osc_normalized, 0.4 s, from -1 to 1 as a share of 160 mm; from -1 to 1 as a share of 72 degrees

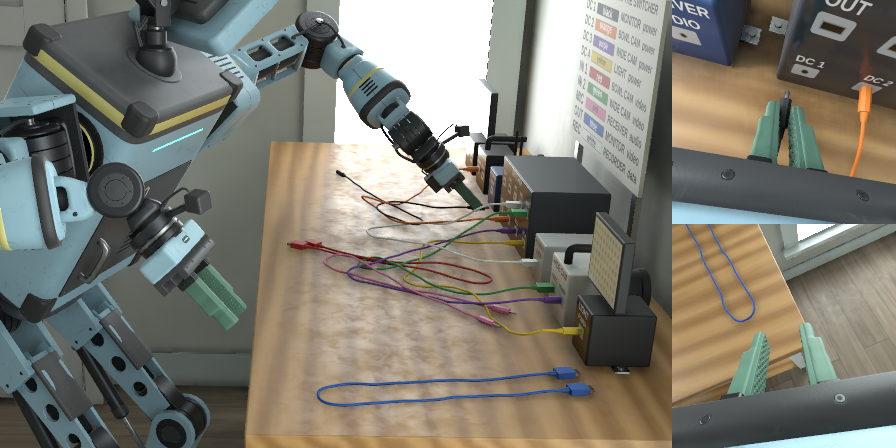R 483 -413 154, 69 14 -71, 19 -98 0, 30. L 583 529 41, 65 28 -71, 42 -91 3, 11. Base. Camera 1004 -1454 679, -33 89 -33, 93 36 4

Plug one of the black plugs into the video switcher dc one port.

[0.000, 0.000, 0.000, 0.000, 0.000, 0.000, 0.45, 0.008, 0.002, -0.009, 0.000, 0.000, 0.000, 1.00, 0.000, 0.000, 0.000]
